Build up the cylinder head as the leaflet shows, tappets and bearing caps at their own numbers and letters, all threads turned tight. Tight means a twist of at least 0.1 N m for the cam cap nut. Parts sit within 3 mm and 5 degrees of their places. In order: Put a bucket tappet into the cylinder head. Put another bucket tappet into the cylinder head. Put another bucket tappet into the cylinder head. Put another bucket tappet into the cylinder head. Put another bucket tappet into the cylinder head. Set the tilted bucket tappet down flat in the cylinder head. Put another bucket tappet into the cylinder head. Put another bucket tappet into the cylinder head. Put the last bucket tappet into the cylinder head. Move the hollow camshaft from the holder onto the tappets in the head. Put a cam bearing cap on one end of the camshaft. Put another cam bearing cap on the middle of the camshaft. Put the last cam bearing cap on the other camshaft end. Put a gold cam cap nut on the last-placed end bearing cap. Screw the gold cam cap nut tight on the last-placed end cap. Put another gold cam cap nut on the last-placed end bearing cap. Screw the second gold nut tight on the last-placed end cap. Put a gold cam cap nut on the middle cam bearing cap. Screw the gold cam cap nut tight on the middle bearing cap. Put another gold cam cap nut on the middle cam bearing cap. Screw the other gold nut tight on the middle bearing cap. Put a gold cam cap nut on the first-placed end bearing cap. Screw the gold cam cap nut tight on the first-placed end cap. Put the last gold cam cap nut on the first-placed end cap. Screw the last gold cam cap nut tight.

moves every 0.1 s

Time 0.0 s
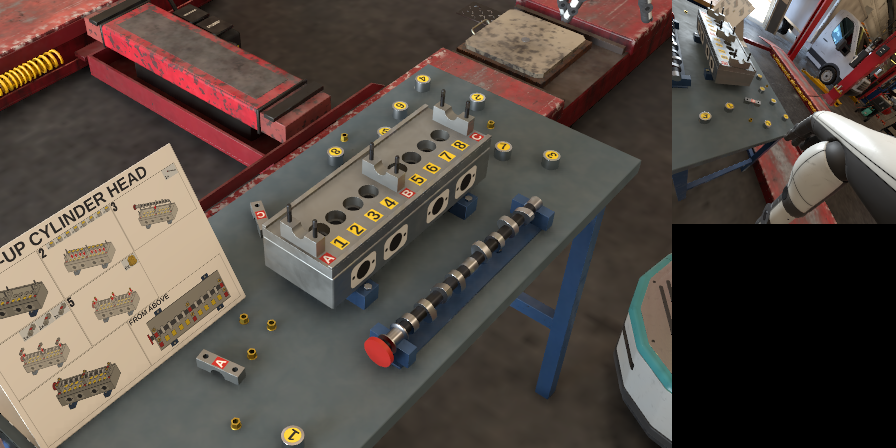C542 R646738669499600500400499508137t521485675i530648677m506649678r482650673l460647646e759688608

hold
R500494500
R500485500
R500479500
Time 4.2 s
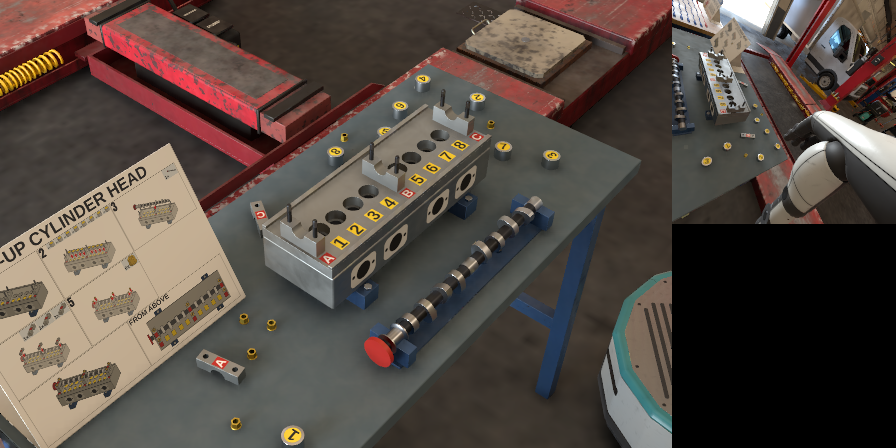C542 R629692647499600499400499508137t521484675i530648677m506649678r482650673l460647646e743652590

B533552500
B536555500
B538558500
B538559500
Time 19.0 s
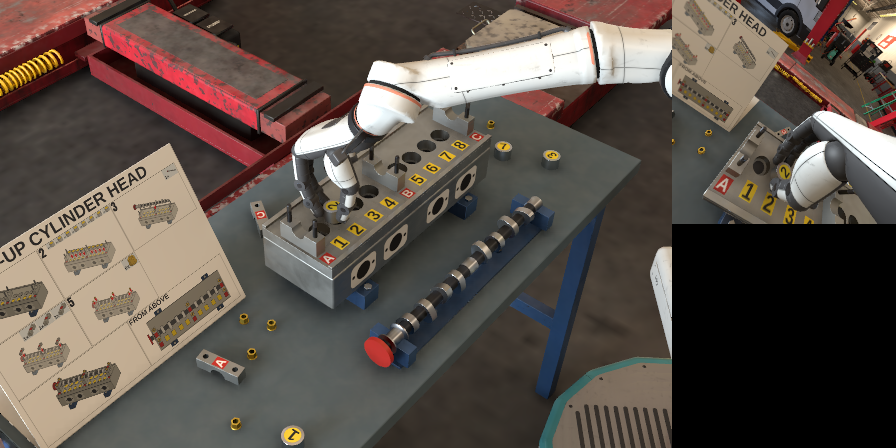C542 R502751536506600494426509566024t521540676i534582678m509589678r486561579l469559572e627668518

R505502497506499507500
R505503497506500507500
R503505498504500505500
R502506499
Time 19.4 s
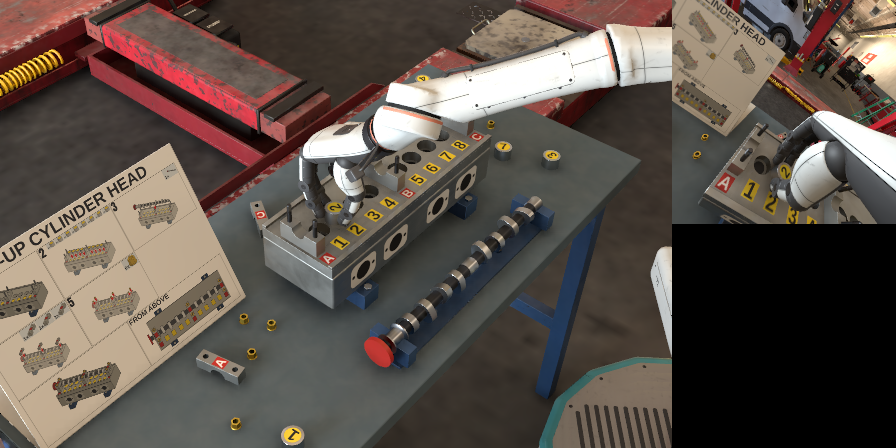C542 R502751535498600501425498566024t520540676i534581677m509589677r486561579l469559572e633665516

R501506500
R501499500
hold
hold
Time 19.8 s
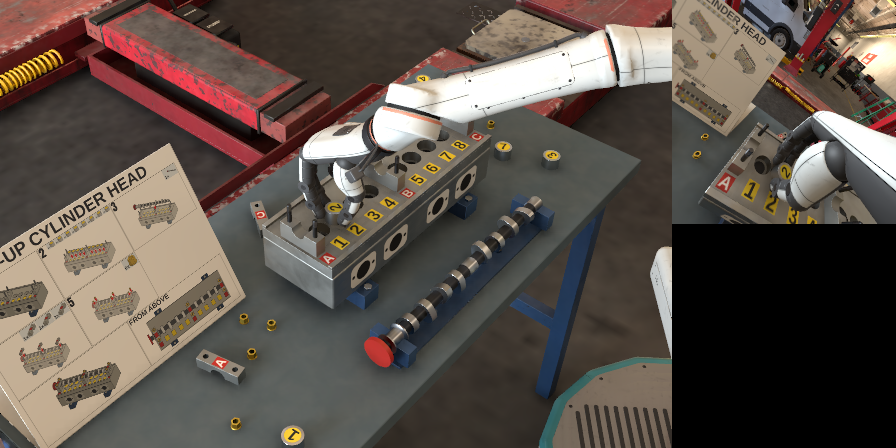C542 R502751535498600501425498566024t520540676i534581677m509589678r486561579l469559572e633665516

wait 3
Rt501508498i499498499m500495498
R501498500t500501500i500499500m500499500
Rt500499500i500501500m500501500
R501496500t500499500i500501500m500501500
R501485500t500498500i500502500m500502500
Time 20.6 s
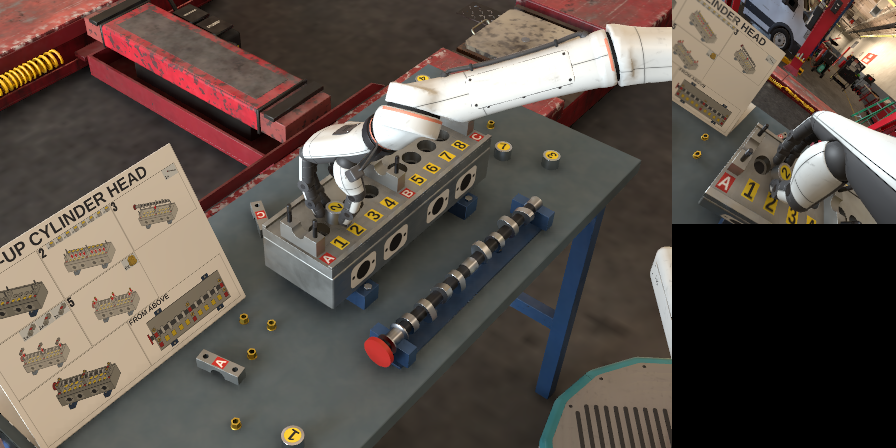C542 R502751535498600501425498566028t520538677i534582678m509591678r486561579l469559572e633665516

R501473498t500498500i500503500m500502500
R500464493500499500500t500494500i500511500m500507500r500498503l501498503
R499463488t501490500i500516500m500511500r500499505l500498505
R497467482500498499500t501493500i500515500m500508500r500496507l501496505
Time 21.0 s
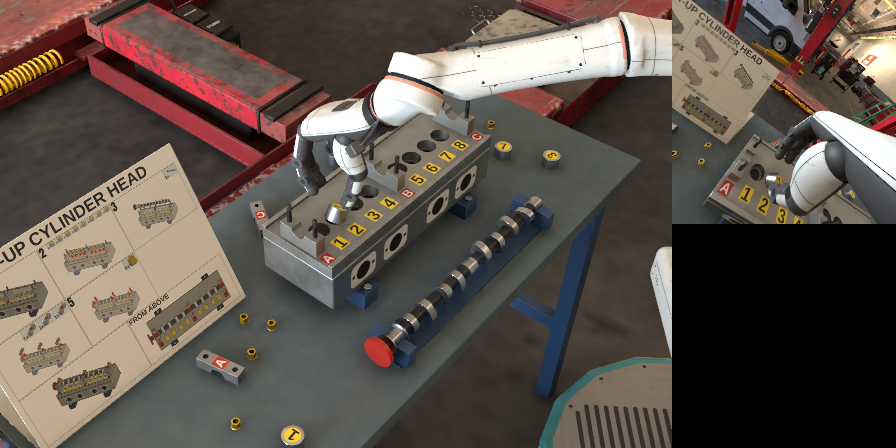C542 R502736531498600501424498566048t521530677i534597678m509601678r486559584l469557576e634664515

R497474477500497499500t501498500i500509500m500504500r500498508l501498507
R496482472500496500500r500499506l501500505
R496488467500496500500r500501505l500501504
R495495463500496500500r500500503l500500503
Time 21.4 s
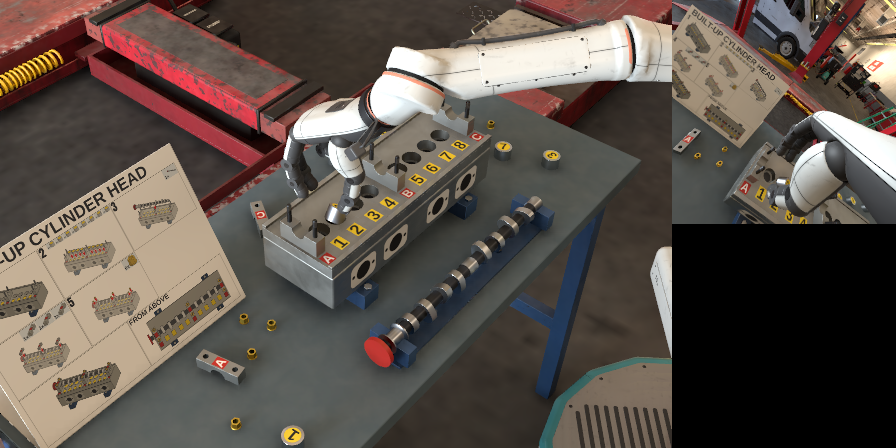C542 R500729518499600501421499561052t521530677i534603678m509603678r486557592l469556583e633665512

R494500459499496500500r500500503
R494506455499495500500
R494510451500494500500l501500501
R493515451500494500500
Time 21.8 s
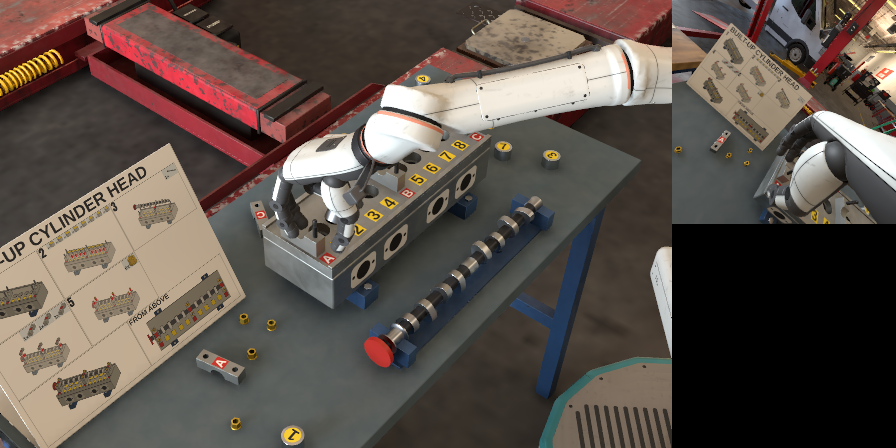C542 R496732498499600501416499555052t521530677i534603678m509603678r486557594l470556585e629668506

R493518452499495501500
R493520452499495501500
R494520452499494500500
R494522453499494500500
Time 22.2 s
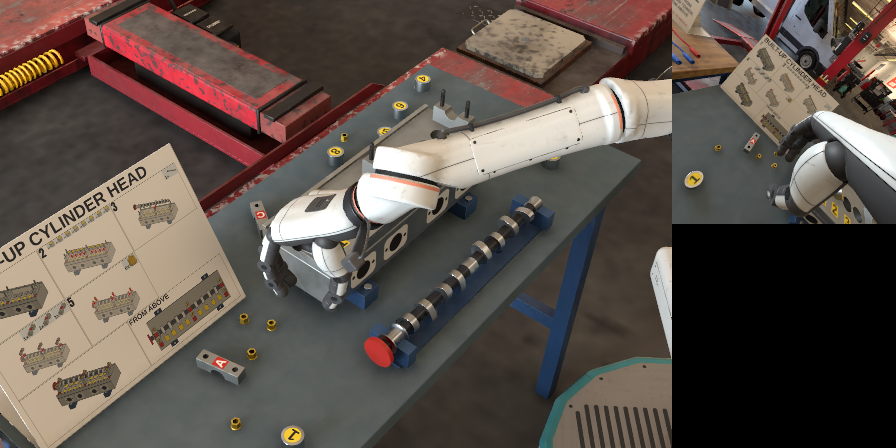C542 R493741477500600501412499548052t521530677i534603678m509603678r486557594l470556585e624674498

R494524455499495501500
R494527455499495501500
R494529458499495501500
R494533461499495501500
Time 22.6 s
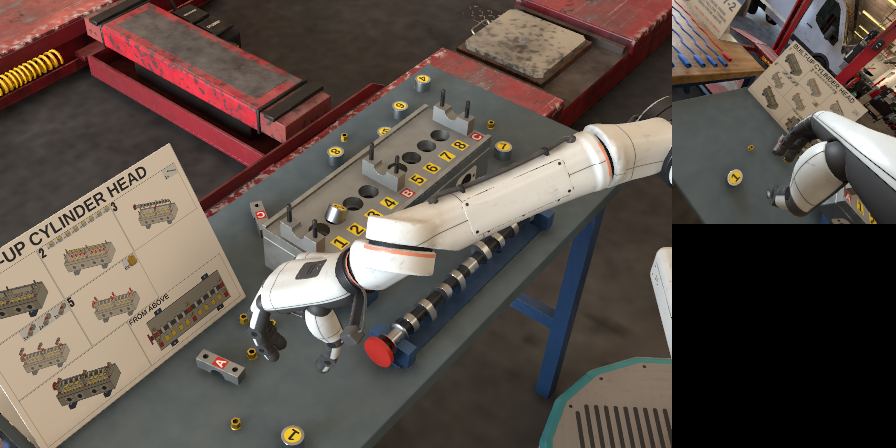C542 R490752459499600501409499542052t521530677i534603678m509603678r486557594l470556585e618682490

R495535465499496500500
R496536472499497500500
R497534480499498501500
R499529490499498501500
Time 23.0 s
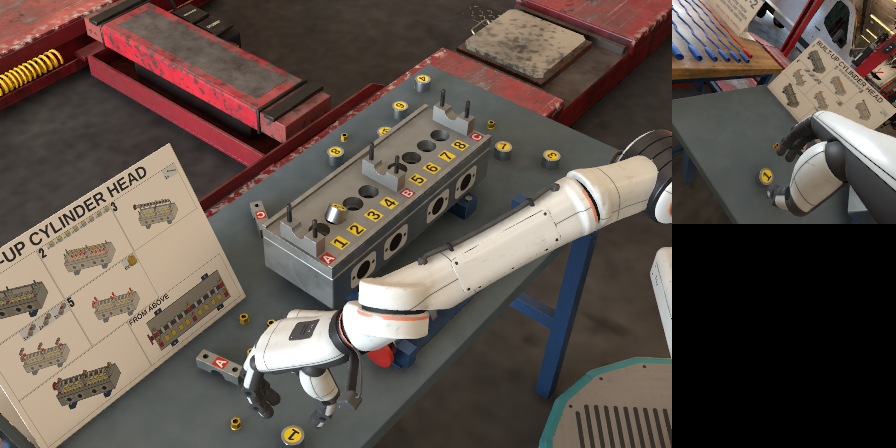C542 R488769446500600501407499537052t521530677i534603678m509603678r486557594l470556585e613691483

R500523496
R500513500
R501504501
hold
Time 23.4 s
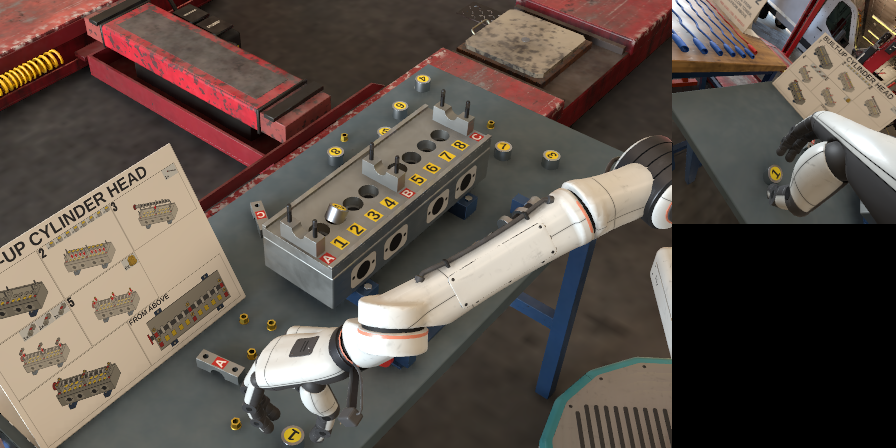C542 R487775445499600500407499537052t521530677i534603678m509603678r486557594l470556585e612693483

hold
hold
R500505502t500503500i500499500m500497500
R499510503t500505500i500496500m500495500
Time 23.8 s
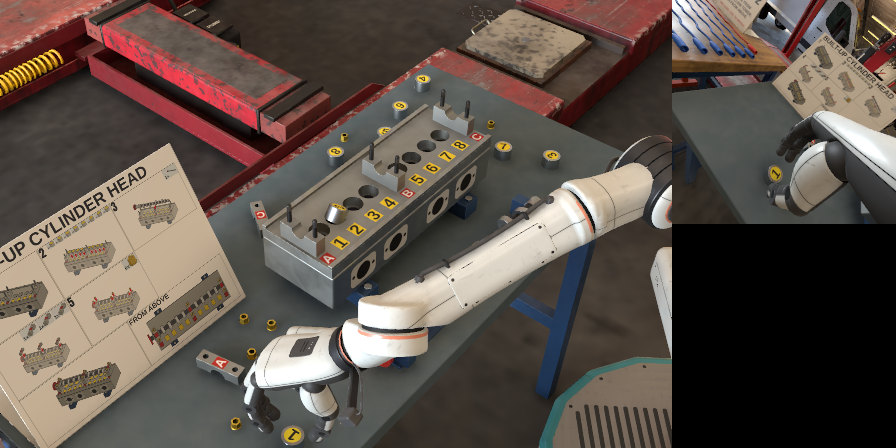C542 R487776445499600500407499537049t521531677i534602678m509601678r486557594l470556585e612693483

R499513503t500505500m500495500
R500511502t500504500i500496500m500495500
R501508501t500504500i500496500m500495500
R501506501500500501500t500504500m500495500
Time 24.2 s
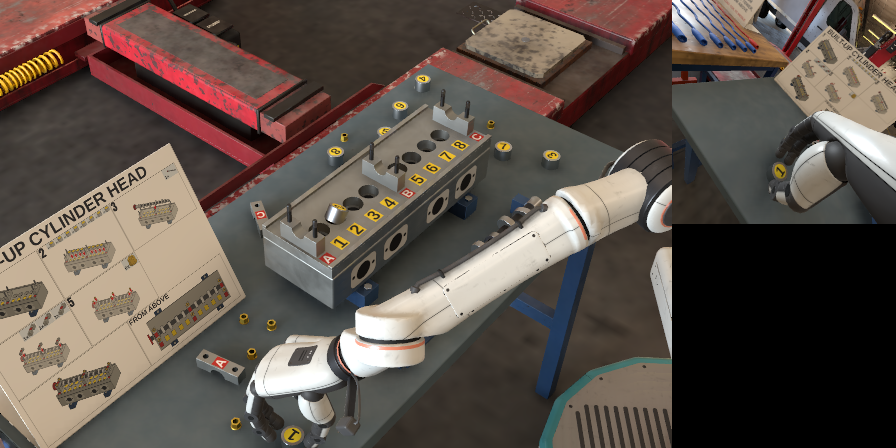C542 R487781446499600500407499537037t522537677i534596678m509594678r486557594l470556585e611695483

Rt500504500i500496500m500495500
R501500500t500504500i500496501m500495500
Rt500504500i500496500m500495500
Rt500499500i500495500m500499500
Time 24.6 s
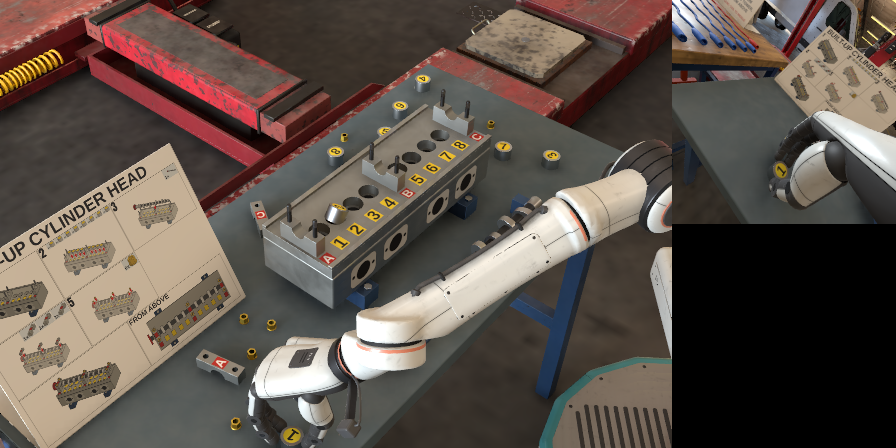C542 R487782446499600500407499537030t522540677i534591678m509590679r486557594l470556585e611695482

Ri500494500
hold
Rt500502500i500499500m500498500
Rt500508499i499499499m500496499r500500498l500500499
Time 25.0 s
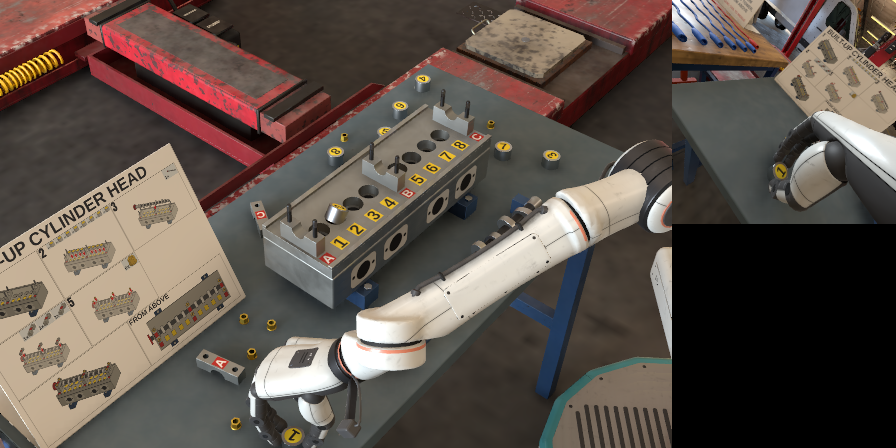C542 R487782446499600500407499537029t522538677i534588678m509589679r486557594l470556585e611695482

Rt500511498i499497499m500495498r500500496l501500496
Rt500511497i499495498r500500496
R501497502t501511497m500494497r500500496l501501496
R501486505500501500500r500500496l501501496
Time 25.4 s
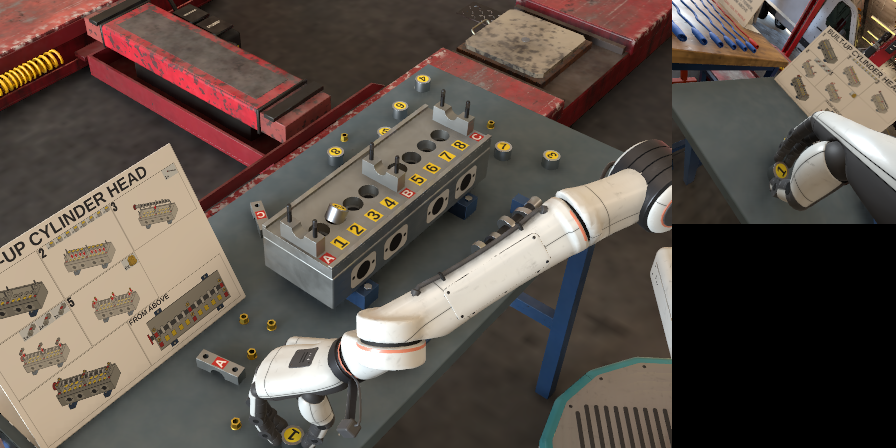C542 R487781446499600500407499537027t522540677i533588678m509589678r486557589l470556580e611695483

R501474510499502500500r500500496
R503464519499504499500t501512497i499495499r500501496l500501497
R504462529500505498500t501513497i499494499r499501496l500501497
R504462536499507498500t501514496i499493498m500493497r499501496l500501497
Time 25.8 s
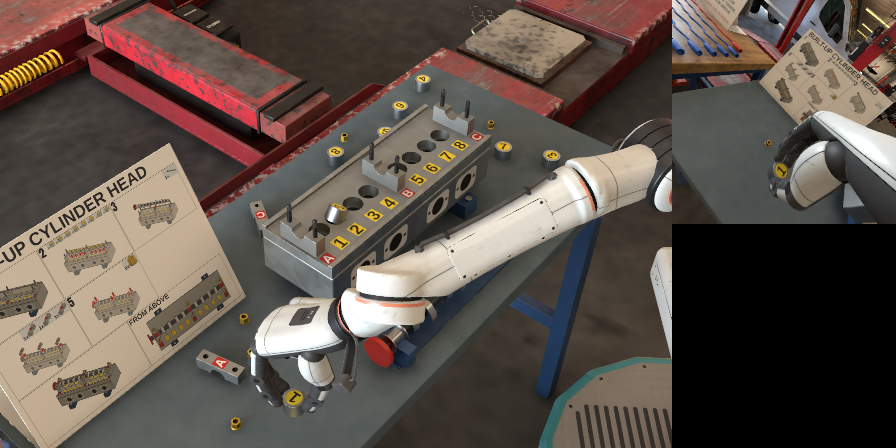C542 R488767455500600499410500543027t522541676i533588678m509589678r486558584l470558575e614689486

R504464541499508498500t501515496r499501496l500501497
R505465543499508498500
R505466544500508498500r500502498l500501498
R505467545500508498500
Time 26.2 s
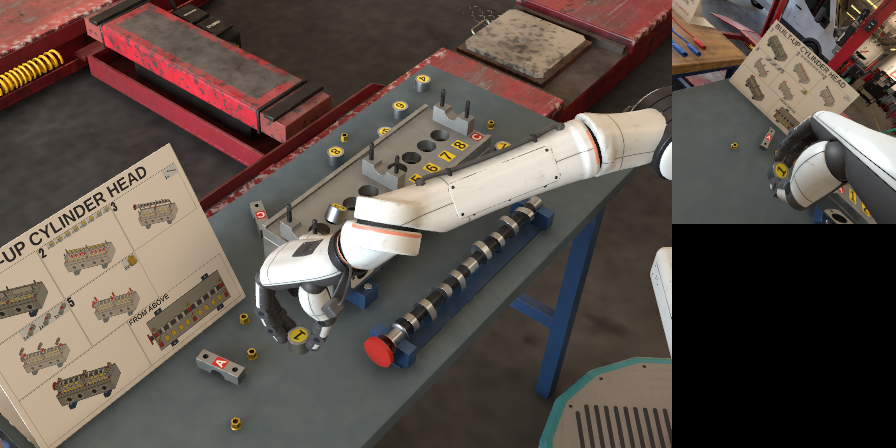C542 R490753473502600497415503553026t522541676i533587678m509589678r486559580l469559572e617681494

R505467546499509498500
R505468546499509497500r499502499
R505468546499509497500
R505468546499508498500
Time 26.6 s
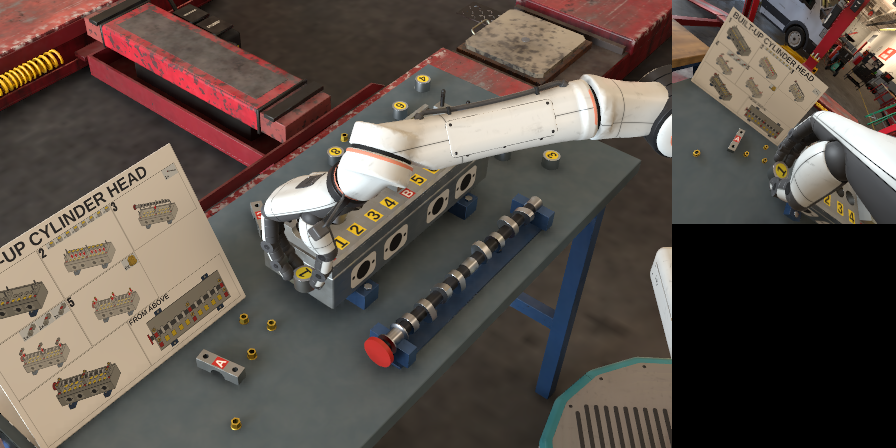C542 R492739492504600494423507564026t522541676i533587678m509589678r485561579l469559572e618678501

R506468546499508498500
R506468546499509498500
R505471545499509498500
R505477546500508498500
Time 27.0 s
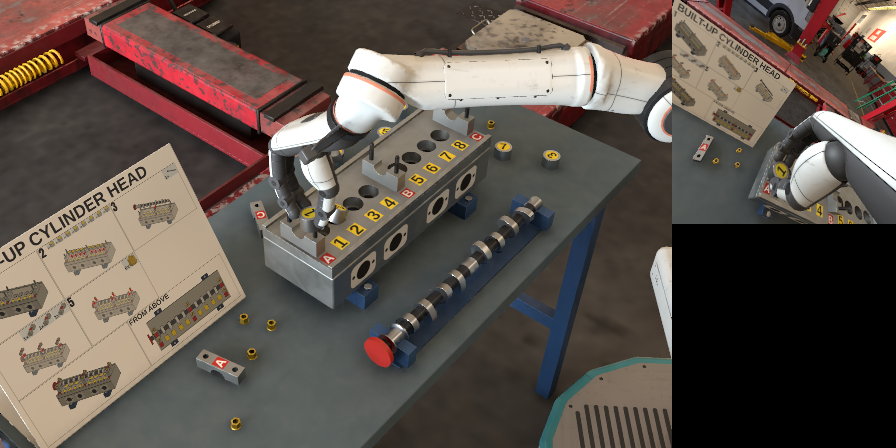C542 R494727512506599491432510573026t522541676i533587678m509589678r485561579l469559572e618676508

R505487543500507498500
R504499536499507498500
R504510530499506499500
R503521522500504499500
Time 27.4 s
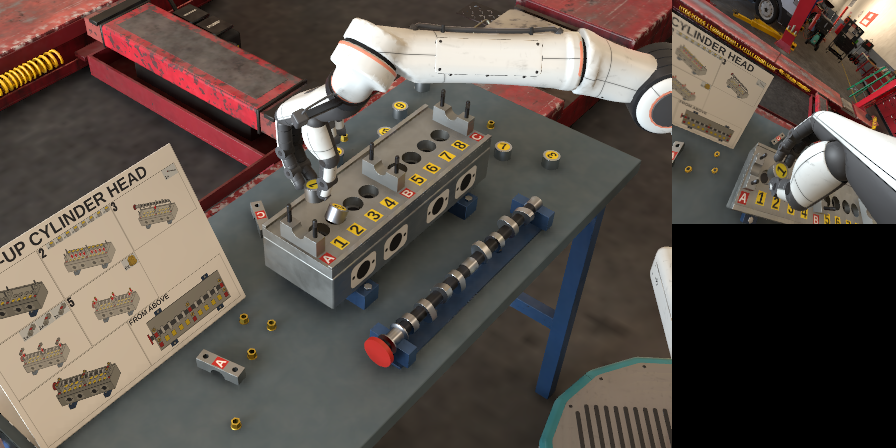C542 R495728526507599489440513579026t522541676i533587678m509589678r485561579l469559572e617677513

R503528515500502500500
R502534509500502500500
R503535505
R502530502
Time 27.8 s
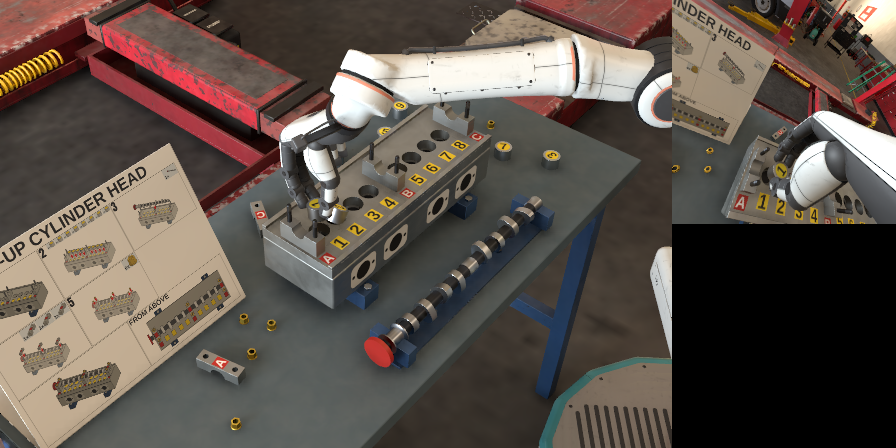C542 R496743529508599489441514580026t522541676i533587678m509589678r485561579l469559572e618676515

R501521501
R501511501
hold
hold
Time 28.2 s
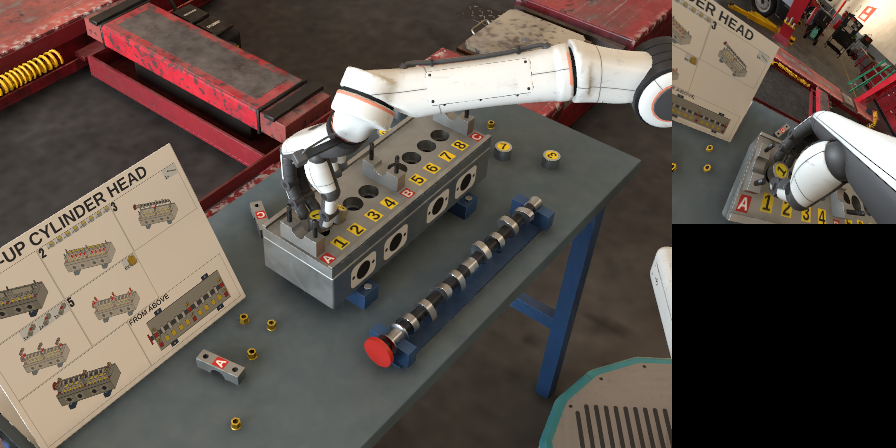C542 R496748530507599489441513580026t522541676i533587678m509589678r485561579l469559572e619676515

R501498500
hold
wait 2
R502501501
R503503501501499500500
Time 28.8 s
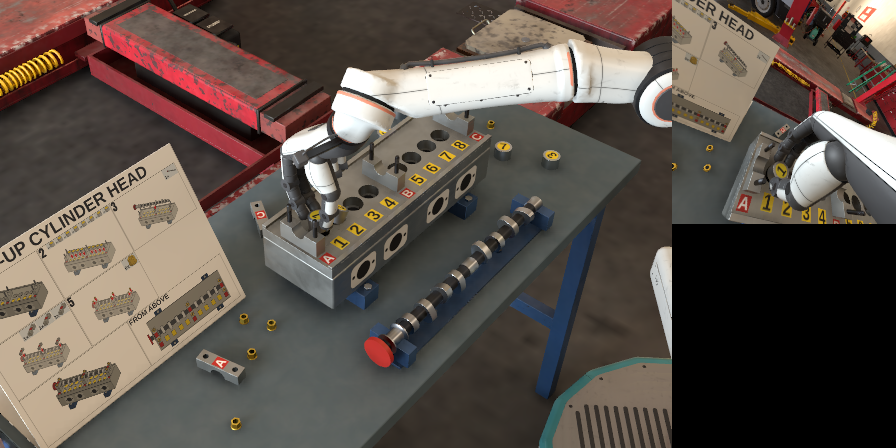C542 R496748530507599489441513580026t522541676i533587678m509589678r485561579l469559572e619675515

R502504500
R501503500500500500500
R500502502
R500501503
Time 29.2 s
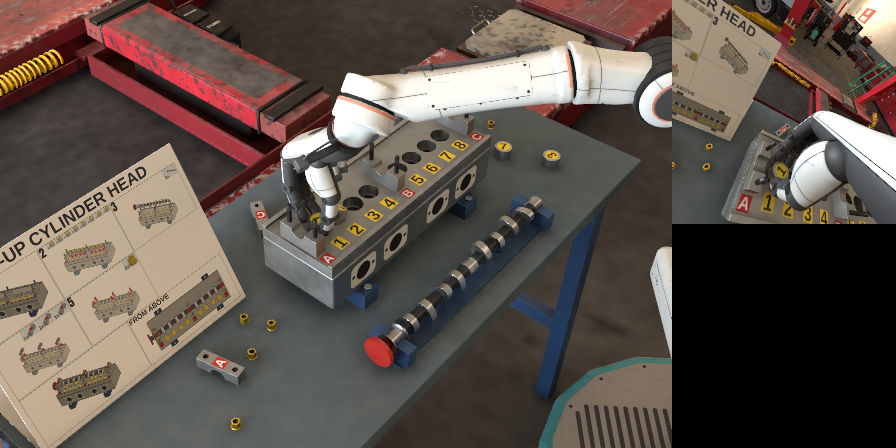C542 R496750530507599490441513580026t522541676i533587678m509589678r485561579l469559572e619675515

R501501501502500502500
R503501499505500504500
R504501497508500506500
R504501496508500506500
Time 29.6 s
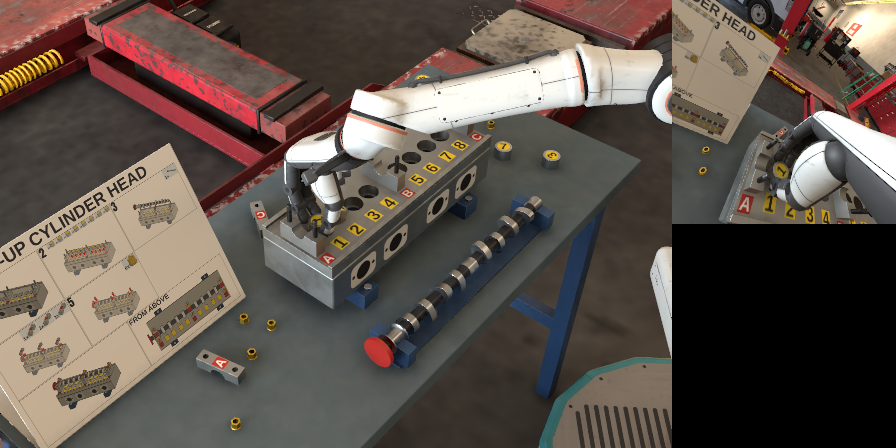C542 R497751529501600498441503580026t522541676i534587678m509589678r485561579l469559572e622673513

R503501498505500504500
hold
hold
R501499500
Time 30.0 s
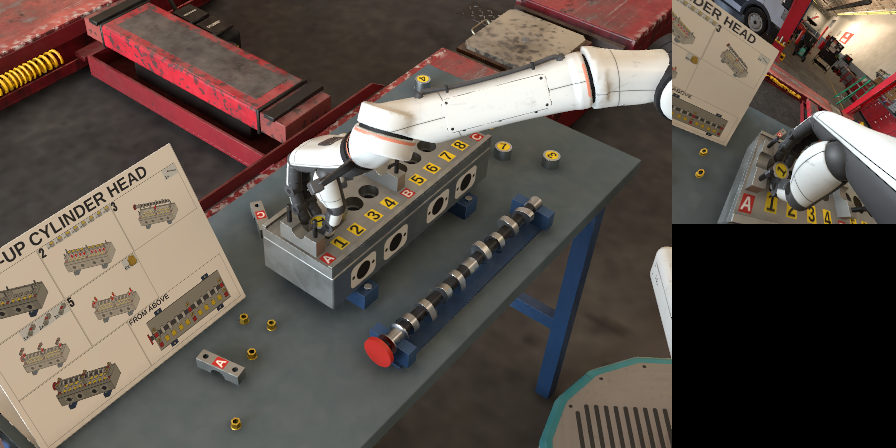C542 R497751529499600501441499581026t522541676i534587678m509589678r485561579l469559572e623671512

Rt501511498i500495499m499495499
Rt500504499i500498499m500498499
R501498500t500499500i500501500m500501500
Rt500499500
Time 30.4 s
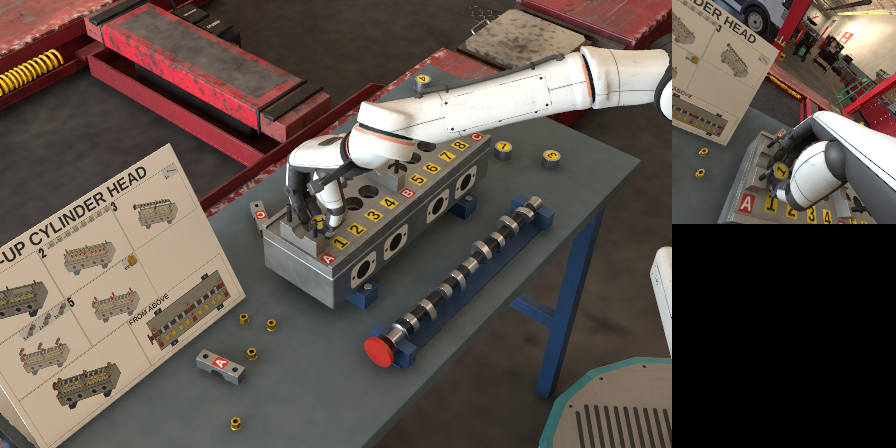C542 R497751529499600501441499581029t522539677i534588678m509590678r485561579l469559572e623671512

R501496502t500498500i499502500m500502500
R501487507500499501500t500498500i500502500m500502500
R502477513500497501500t500495500i500507500m500507500r500499502l500499502
R503474524500495500500t500491500i500513500m500511500
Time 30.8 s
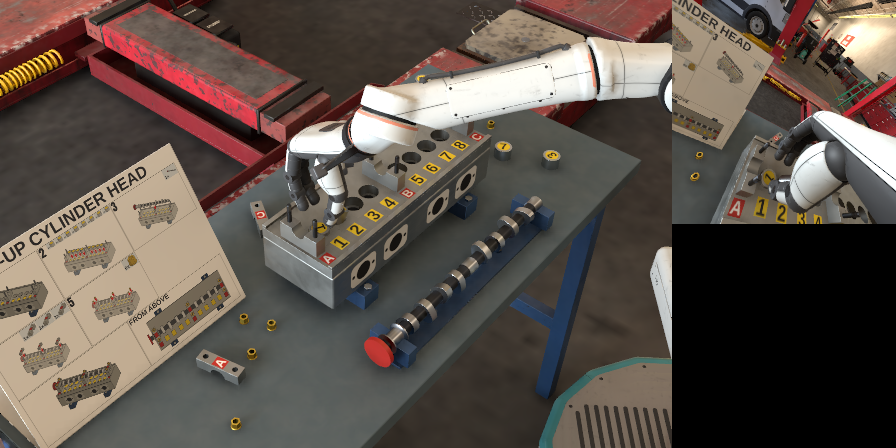C542 R497745533498600501438498579039t522535677i534594678m509596678r485560581l468559573e625670513

R503476536500493500500t500493500r500497508l501497507
R505481545500492500500t500497500m500505500r500498505l501499504
R507484551500490500500r501496506l501498507
R509488554500489500500r501498505l501499506
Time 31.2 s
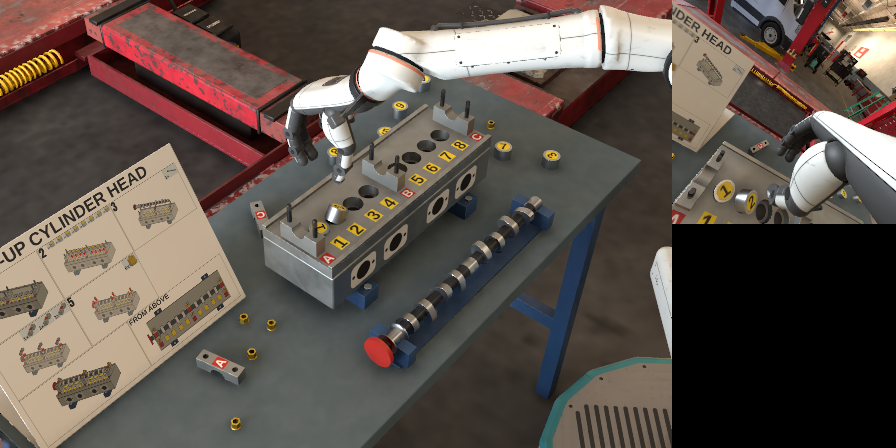C542 R499737553499600501428499569052t522530677i533603678m509603678r486556588l469556581e629667520

R511489555500489501500l501499505
R514492554500488501500r500500503
R516493554500487501500r499501502
R519496552500487501500r499501502l500500501
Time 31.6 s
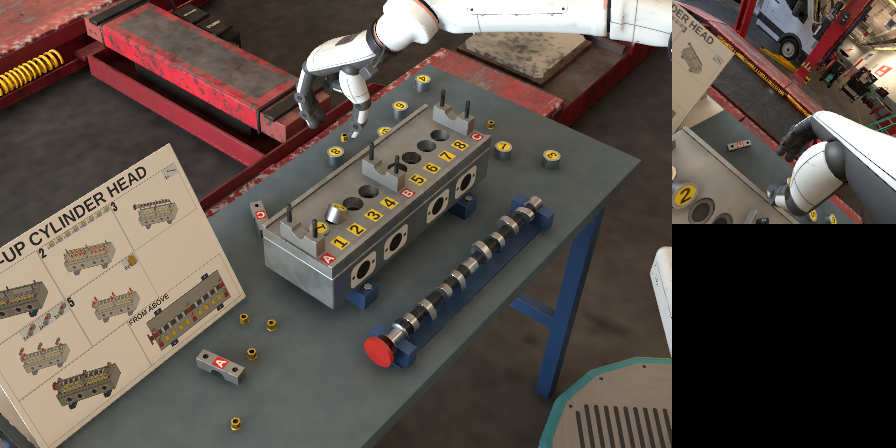C542 R505734576498600500416498554052t522530677i533603678m509603678r486556592l470555584e634665529

R522497551500487501500
R527498550500486500500
R530498547500485500500
R534500544500484500500
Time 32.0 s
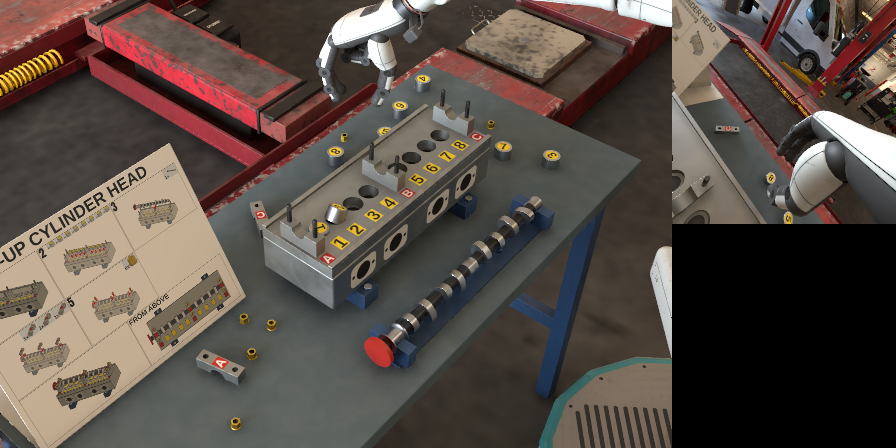C542 R517734597498600500406498535052t522530677i533603678m509603678r486557593l469555585e640664538

R538501541500483500500
R543502537500483500500
R546502532499483500500
R549502526499484500500
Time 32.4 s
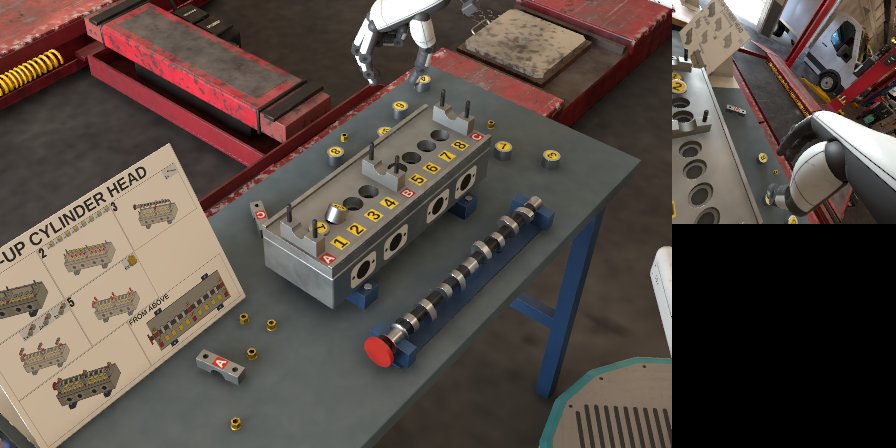C542 R535735612497600500401497510052t522530677i533603678m509603678r486557593l469555585e646663545

R552503521500484500500
R554505515500484499500
R555506510499484498500
R555508506499484498500
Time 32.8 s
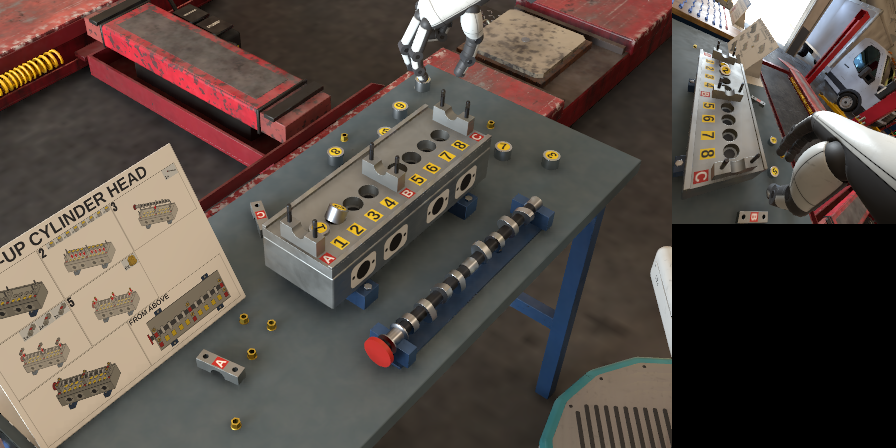C542 R558737618496600500401496486052t522530677i533603678m509603678r486557593l469555585e654661547

R555510501499485499500
R555512497499486498500
R555513495499487498500
R554516492499488498500
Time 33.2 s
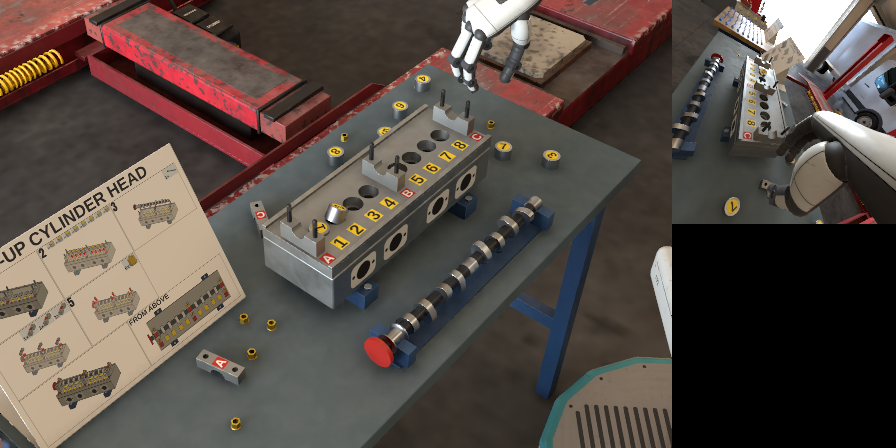C542 R578742618496600500405496469052t522530677i533603678m509603678r486557593l469555585e662658546

R552519490499488498500
R550523488499488497500
R549527487499489497500
R544531487499491498500
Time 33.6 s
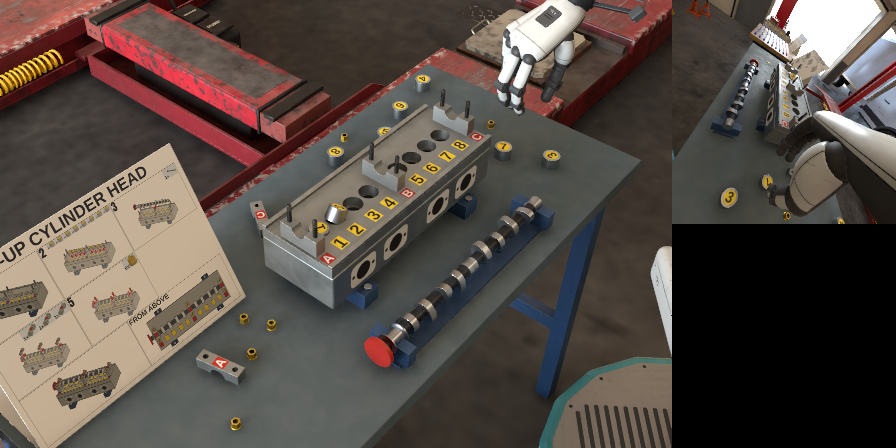C542 R602753613496600500412496452052t522530677i533603678m509603678r486557593l469555585e668656544

R538534487499492498500
R529537489499494497500
R521538492499495497500
R513535494
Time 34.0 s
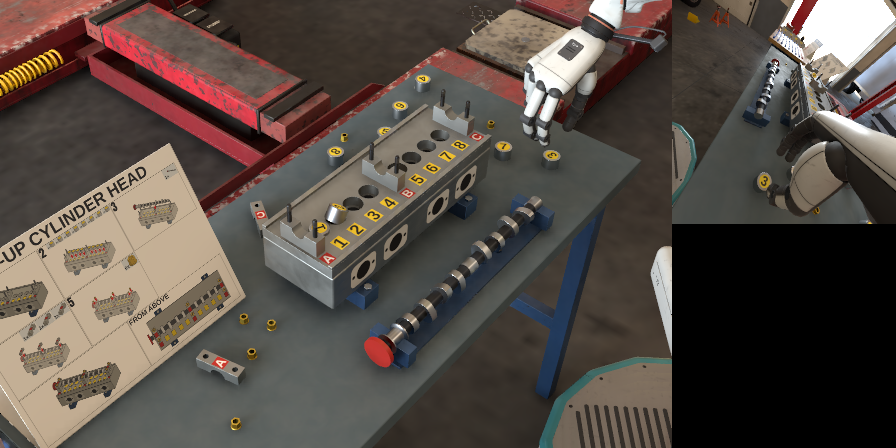C542 R613767609497600499416497446052t522530677i533603678m509603678r486557593l469555585e669657546

R506527496
R502514498
R501505498
R500500499
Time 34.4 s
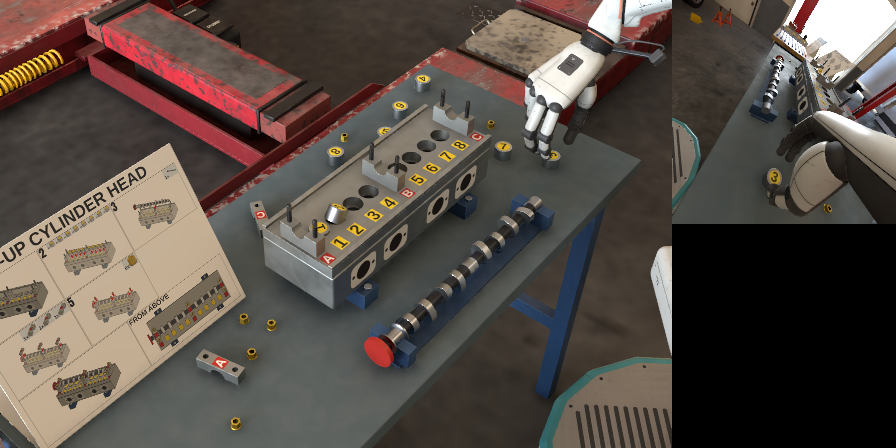C542 R614774609498600498416497445052t522530677i533603678m509603678r486557593l469555585e668658549

hold
hold
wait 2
R499499498
hold
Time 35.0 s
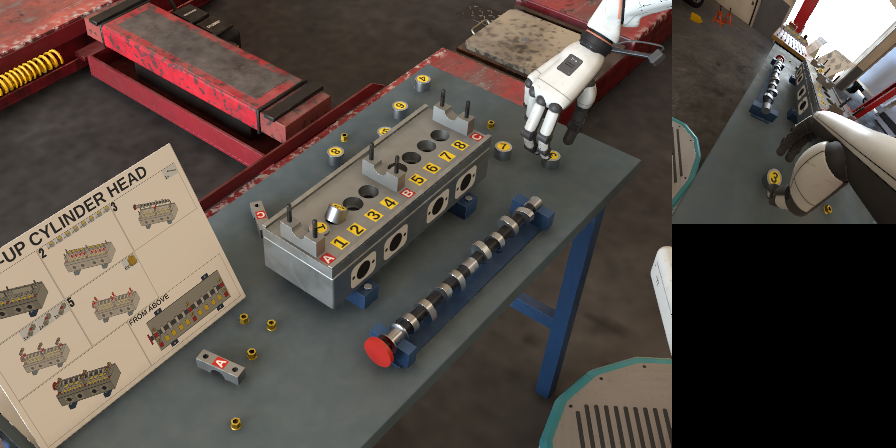C542 R614774608498600498416498445052t522530677i533603678m509603678r486557593l469555585e668658549

hold
hold
R501506502t500505500i500496500m500495500
R501512503501499501500
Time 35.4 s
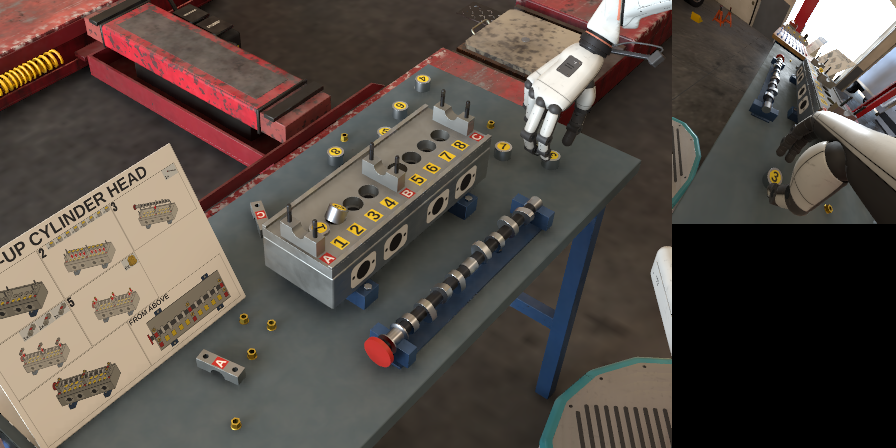C542 R614775609498600498416498445049t522531677i533602678m509602678r486557593l469555585e668658549

R500514503t500505500i500496500m500495500
R500512501501500500500t500504500i500496500m500495500
R500510500t500504500i500496500m500495500
R500507499t500504500i500496500m500495500
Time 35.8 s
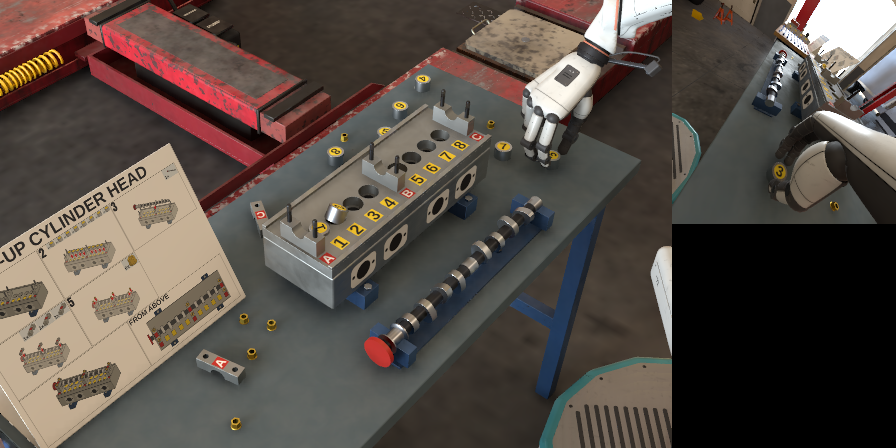C542 R614781610498600499417498445035t522538677i533595678m509593678r486557593l469555585e667660552

Rt499504500i500496500m500495500
R500501499t499504500i500496500m500495500
Rt499500500i500496500m500499500
Ri500496500
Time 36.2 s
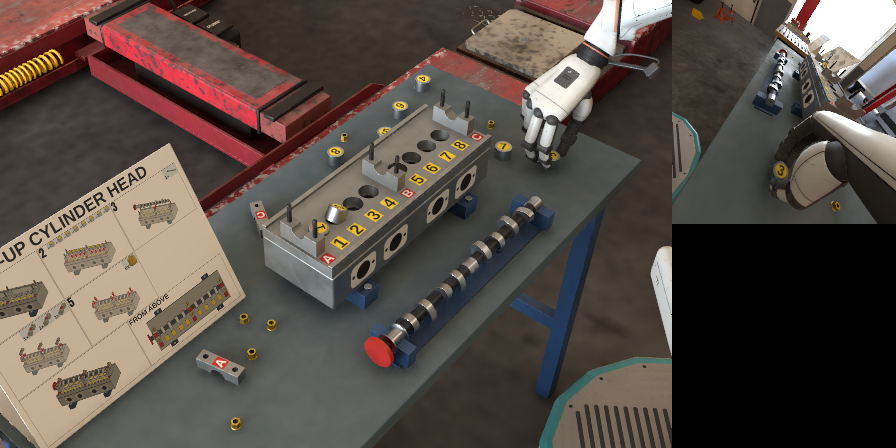C542 R614782610498600500417498445030t521539677i533590678m509591679r486557593l469555585e667660553

Ri500496500
Ri500495500
Rt501507499i500499500m500496499l501500499
Rt501513497i499497499m499494498r500501496l501501496
